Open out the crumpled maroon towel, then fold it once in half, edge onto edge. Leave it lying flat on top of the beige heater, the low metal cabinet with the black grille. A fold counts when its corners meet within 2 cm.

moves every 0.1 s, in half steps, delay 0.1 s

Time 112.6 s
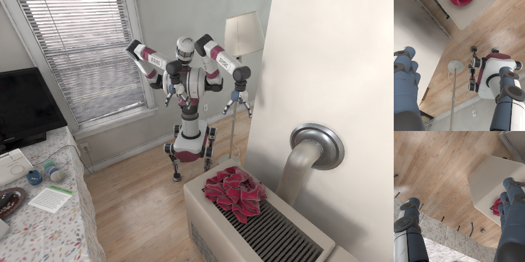C535 R471629511500600500598500481126t500425645i523574647m500574647r477574647e408555558 L561633488500600500402500519126t500576645i523426647m500426647r477426647e515550548

hold
Li500498499r500498499
Li500490495r500490495
Li500486493r500486493
Li500480489r500480489
Li500484491r500484491
Li500487491r500487491
Li500491492r500491492
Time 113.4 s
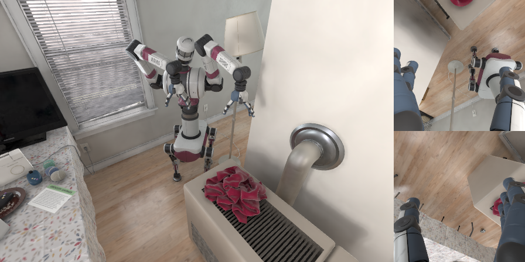C535 R471629511500600500598500481126t500425645i523574647m500574647r477574647e408555558 L561633488500600500402500519126t500576645i523407637m500426647r477407637e515550548

hold
hold
Ri500503499r500503499
Ri500511495r500511495 Li500499500r500499500
Ri500517491r500517491
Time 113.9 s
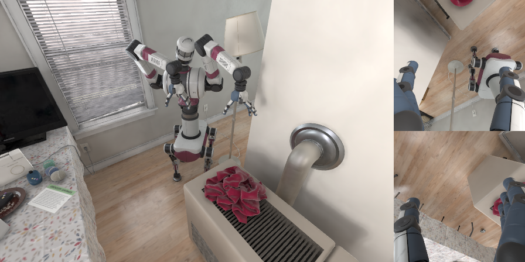C535 R471629511500600500598500481126t500425645i523575646m500574647r477575646e408555558 L561633488500600500402500519126t500576645i523398629m500426647r477398629e515550548

Ri500519489r500519489
Ri500514491r500514491
Ri500512491r500512491
Ri500509493r500509493
hold
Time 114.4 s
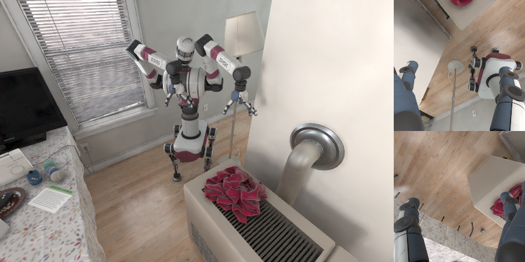C535 R471629511500600500598500481126t500424645i523596635m500574647r477596635e408555558 L561633488500600500402500519126t500576645i523397629m500426647r477397629e515550548

Rt500501500i500504497m500499500r500504497 Lt500499500m500501500
R492508480500490500500t500509500m500491500e486522475 L496512478497498500500t500491500m500509500
R478522448500478500500t500512500m500488500e475546451 L490532442490496500500t500488500m500512500
R469534422500468500500t500511500m500489500 L486548412486494502500t500489500m500511500
R466536416500466500500t500509499m500490499 L483552405486492502500t500491499m500511499
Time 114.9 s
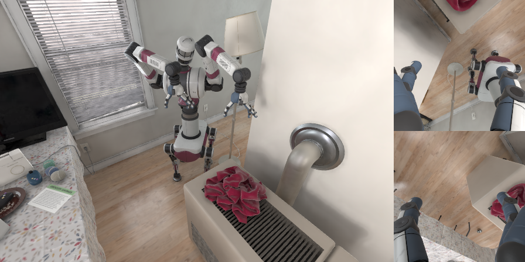C535 R469631507500600500599500489117t500431646i523603629m500566647r477603629e405560553 L560636482500600497402500517117t500569646i523397629m500434647r477397629e516552544

R468530419500464500500t500508499m500489499 L485548409483492503500t500493500m500511500
R467530421500464500500t500507500m500489500 L484548411482494502500t500494500m500511500
R467534418499466502500t500506500m500488500 L484552408482494502500t500494500m500512500
R467536418497466500500t500507500m500487500 L485552406484492501500t500493499m500512500
R469530425497464500500t500508500m500488500 L486546412484492501500t500492499m500512500
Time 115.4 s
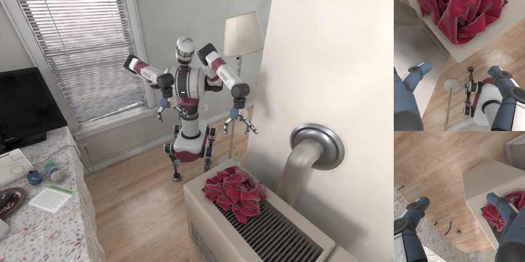C535 R460640485500600501598500520090t500442645i523603629m500550647r477603629e404573540 L556649458499599484401500511090t500558646i523397629m500450647r477397629e519561530

R474526433497464500500t500509500m500488500 L487538420483492503500t500492499m500512500
R481522440496466502500t500509500m500494500 L490528430483494503500t500492500m500511500
R487518452493466503500t500509500m500495500 L493518437486494502500t500491500m500505500
R490512459491464503500t500509500m500496500 L494510445489494502500t500490500m500504500
R491510464491464503500t500509500m500496500 L495508451490494500500t500490500
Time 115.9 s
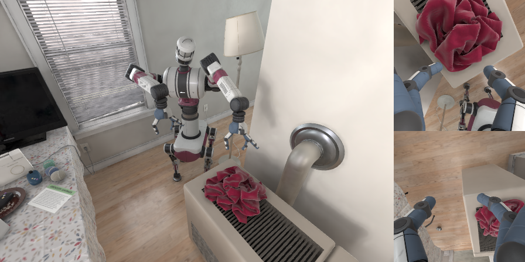C535 R454647468500600498586501550065t500453645i523603629m500536647r477603629e407584533 L553658437498596472400500505064t500548645i523397629m500466647r477398629e522571520

R494510464491464503500t500510500 L497506452490494500500t500490500
R495512465492464504500t500503499i500499501m500493499r500499501 L497506452489492502500t500496500m500508499e500528483
R494510467492464504500t500513497i500496503m500477494r500496503 L497506452489492502500t500487498i500503502m500523494r500503502
R492510465491466503500t500502500i500500499m500499500r500500499 L494506452487494501500t500498500i500500499m500503500r500500499
R492510465491466503500t500513498i500498502m500488497r500498502 L494504452487494501500t500497500i500499499m500493501r500499499
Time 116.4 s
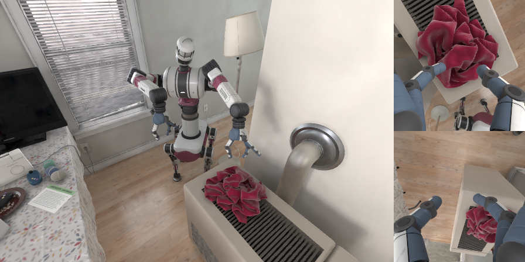C535 R452649458498600491565508576045t500463645i523602630m500526645r477602630e409589530 L552660424499593464400499499044t500537645i523398630m500474646r477398630e523578514

R492510465491464503500t500500501i500503498m500512503r500503498 L494504452489494502500m500487503
R494510467493464503500t500499501 L497506452490494500500
R494510464493464503500t500496501m500511502 L497506452490494500500m500497500
R494512464491464503500 L497506452489494502500
R492510465491464503500 L497506452489494502500
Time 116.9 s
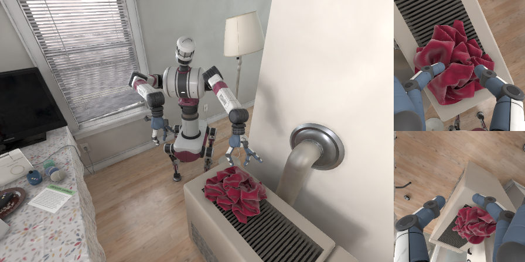C535 R450652449500599484537515592044t500468645i523602630m500530647r477602630e411595528 L550661411501589455400498493047t500534645i523397629m500469647r477397629e525586509

R492510465492466501500 L496504453489494502500
R492510465492466501500 L494506452489494502500
R492512465492464504500 L495506451489492502500
R494510467492464504500 L497506452489492502500
R497508473493474503500 L498504464
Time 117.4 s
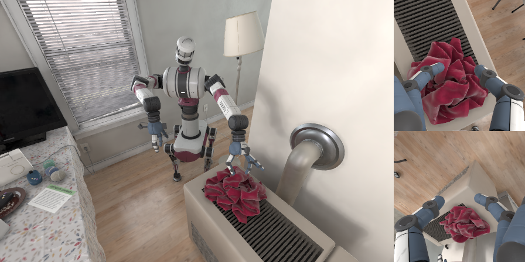C535 R448655440504597477506523597047t500467645i523602630m500532647r477602630e413601526 L549663398502585447401495488048t500534645i523397629m500468646r477397629e528597504

L500502483496498499500
hold
R499500502500500500500
hold
L498502499
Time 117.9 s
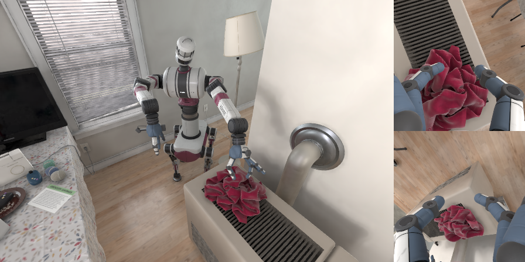C535 R447656436506597475494525597047t500467645i523602630m500532647r477602630e415603525 L549663394503583444401494486048t500534645i523397629m500468646r477397629e530602503

R500502500 L498504499
R501516498e492512494 L500518500502500501500e501506496
R500538497503500500500e477528484 L501540498503500500500e499508487
R499560494e461542475 L501560496e494510481
R497566493503500500500e455544474 L498568496503500500500e492510480
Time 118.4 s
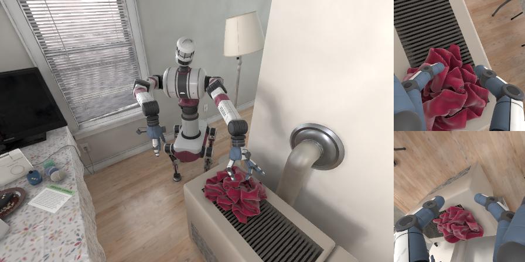C535 R448660436506597476494525597047t500467645i523602630m500532647r477602630e413606523 L549668394503583445401494486048t500534645i523397629m500468646r477397629e530604501

R500556497e457540475 L498558499e494508481
R502544501e460534477 L502546501e495506482
R502540501e462532478 L500540500e494504484
R500538500e464532478 L500536500e496504485
R499536502e466532479 L499534502e498504486
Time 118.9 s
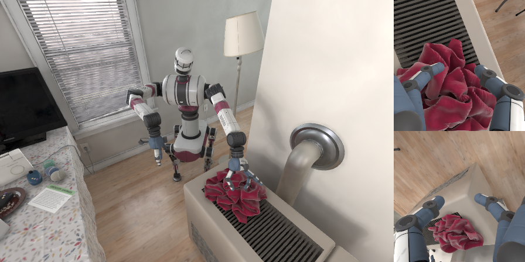C535 R447675435506597477494523597047t500467645i523602630m500532647r477602630e402617517 L549684393503584446401495485048t500534645i523397629m500468646r477397629e528606496

R499532502e468530480 L499532502e501504488
R502528501e469530481 L499528502e502504490
R500522503498500499500e469530481 L502520501e502500494
R500508503497500500500e473522486 L502506501497500500500e503496500
R500492503497500500500 L499488502
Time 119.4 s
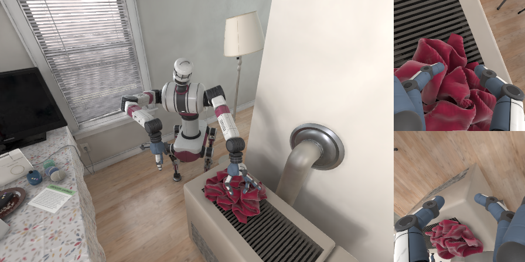C535 R447684436507597477494524597047t500467645i523602630m500532647r477602630e393625512 L549692393504584446401495485048t500534645i523397629m500468646r477397629e528607493

R502490504 L500488503497500500500
L502494501
R498506499
hold
hold
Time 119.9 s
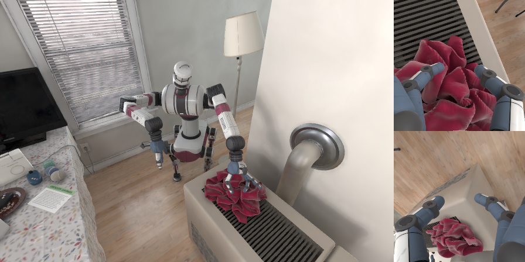C535 R447682436506597475494525597047t500467645i523602630m500532647r477602630e392626511 L549690394503583444401494486048t500534645i523397629m500468646r477397629e528605494

R500500503 L508522467500496497500
L514546434497492493500
R500508497500500500500 L514564424499492492500
L511554435496492492500
L506542456
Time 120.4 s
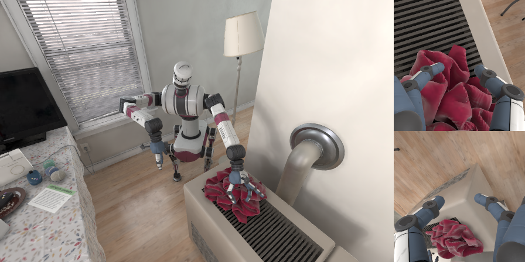C535 R447683436506597475494525597047t500467645i523602630m500532647r477602630e391626511 L552698383509582444402498482048t500534645i523397629m500468646r477397629e527620487

L502542472497498498500
R501504498 L503542482
L501536491
L502532497
L502534497
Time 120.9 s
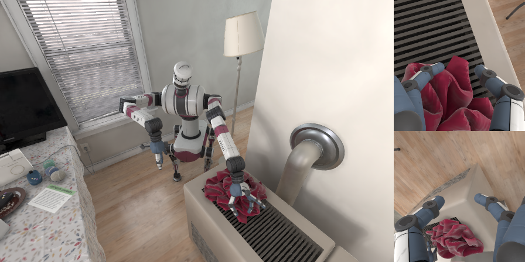C535 R447683436506597475494526596047t500467645i523602630m500532647r477602630e391626511 L553708376512581443402500479048t500534645i523397629m500468646r477397629e528635482

L501536496
L501534496
L500534497
L500532497
L501524498
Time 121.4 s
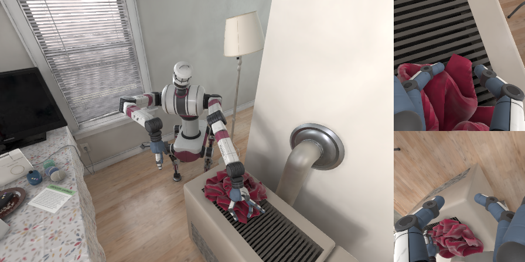C535 R447683436506597475494526596047t500467645i523602630m500532647r477602630e391626511 L553717375512581442402500479048t500534645i523397629m500468646r477397629e529642481

hold
Lr500503503
Lr500504503
Lr500505504
Lt500495500m500504500r500503503
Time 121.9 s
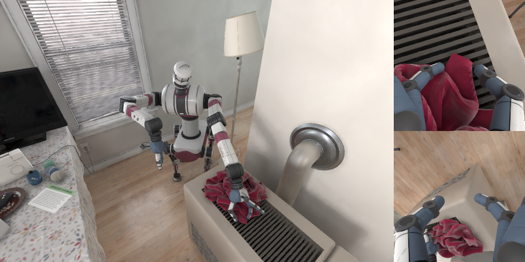C535 R447683436507597475494526597047t500467645i523602630m500532647r477602630e392626511 L553718375513581442402501480048t500534645i523397629m500468646r477395627e529643481

Lr500502502
Lm500504500
Lt500495500m500504500
Lt500495500m500504500
Lt500495500m500504500
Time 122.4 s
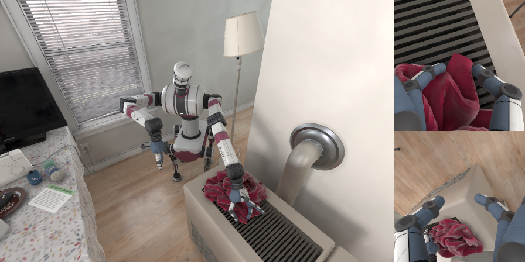C535 R447683436507597475494526597047t500467645i523602630m500532647r477602630e392626511 L553718375513581442402501479040t500529645i523397629m500471646r477396627e529643481

Lt500495500
Lt500495500m500504500
Lt500495500
Lt500495500m500504500
Lt500495500m500504500
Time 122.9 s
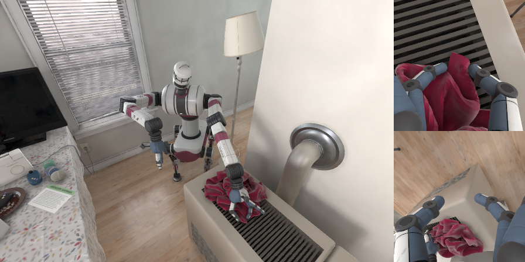C535 R447683436507597475494526596047t500467645i523602630m500532647r477602630e391626511 L553718375514581443402502479033t500523645i523397629m500473646r477396628e529644481

Lt500495500m500499500
Lt500495500m500499500
Lt500495500
Lt500495500
Lt500495500
Lt500495500
L501514498t500494500m500500501
hold
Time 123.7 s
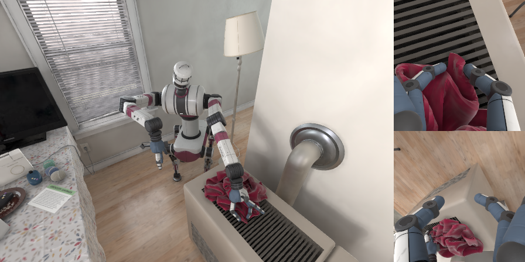C535 R447683436507597475494526596047t500467645i523602630m500532647r477602630e391626511 L553718375513581442402501480027t500516646i523397629m500471646r477396628e529643481

Lt500493499
Lt500493499m500501500
L504514498500498503500t500493499
Lt500493499
Lt500493499
Lt500494500
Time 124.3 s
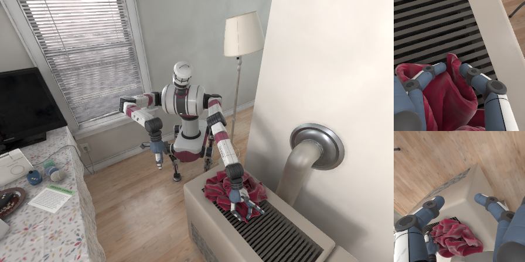C535 R447683436507597475494526596047t500467645i523602630m500532647r477602630e391626511 L553718374513581443402501479020t500508645i523397629m500471647r477397628e529644481

Lt500495500
Lt500495498i500501501m500509498r500501501
Lt500484491i500504504m500528491r500504503
Lt500475483i500506505m500542480r500507506
Lt500474482i500506505m500541477r500509508
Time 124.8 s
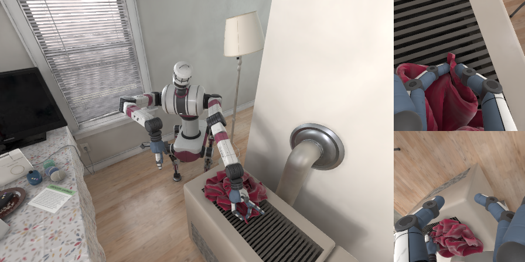C535 R447683436507597475494526596047t500467645i523602630m500532647r477602630e391626511 L553718375514581443402502479002t500500643i523399630m500480645r477397629e529644481

Li500508506r500510508
Li500506504m500538479
Lr500508506
Li500501500r500506505
hold
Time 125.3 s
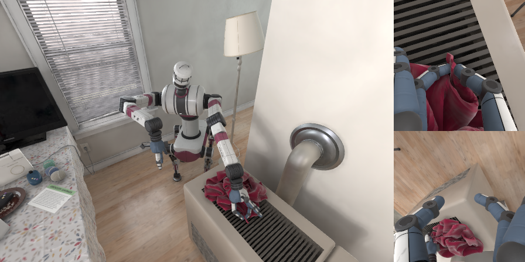C535 R447683436506597475494526596047t500467645i523602630m500532647r477602630e391626511 L553718375514581443402503479001t500499642i523414642m500481644r477399630e529644481

Li500497498
R500502497499494502500 L491500499499506504500r500506505
R497502498497484505500 L478480497502518501500
R496502499494476508500 L466460493502528497500
R496502499494474508500 L463450494502532494500r500506505
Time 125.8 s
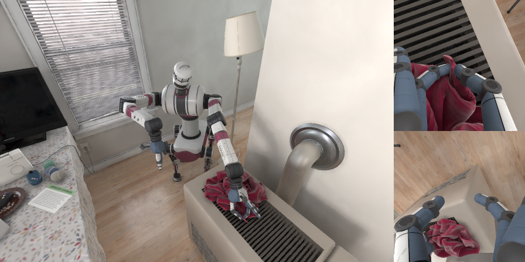C535 R447683436506596474486527595047t500467645i523602630m500532647r477602630e391626511 L550716374510582443401503488000t500499642i523415642m500481644r477402633e529642481

R497502500494474508500 L462454498503534492500t500480488i500497498m500532485r500506505
R498504499494476508500 L463466504504534491500t500485492i500499499m500523491r500507505
R496504499494476508500 L464476509508534489500t500490495m500516495r500507505
R496502499494474508500 L463484515509534487500i500497498
R496502499494474508500 L463490518509534487500t500489494m500517494r500504502
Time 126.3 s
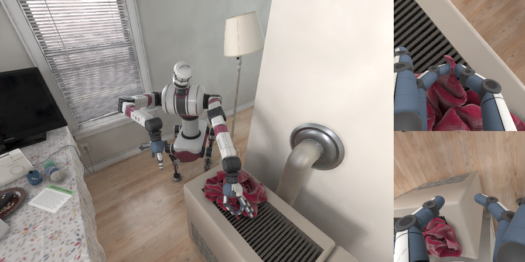C535 R446683436505595470462530588047t500467645i523602630m500532647r477602630e389626512 L540705375500584445403512518001t500500643i523418644m500481645r477410640e529634482

R496504499494474508500 L464494521510534485500r500501501
R496504499494474508500 L464494521510534485500i500495497
R496504499496476509500 L461494521510534485500r500502501
R498504499496476509500 L464496521512534486500r500501501
R498502499494474508500 L464494521512534486500
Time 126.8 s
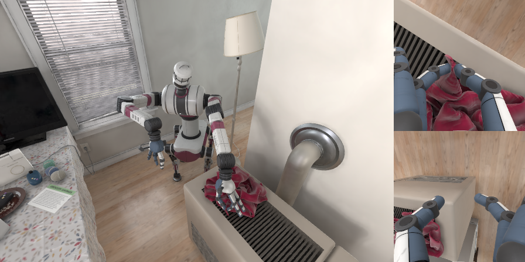C535 R445683436505594466441530575047t500467645i523602630m500532647r477602630e387626513 L530703381496588453415522549001t500499643i523413641m500481645r477414642e526629484

R496502499494474508500 L464494521510534485500r500501500
R494502498494474508500 L461492521510534485500r500499499
R496504499494474508500 L464494521510534485500r500499499
R497504500494476508500 L464496521510534485500r500502501
R496502499494476508500 L464498524510534485500r500504502
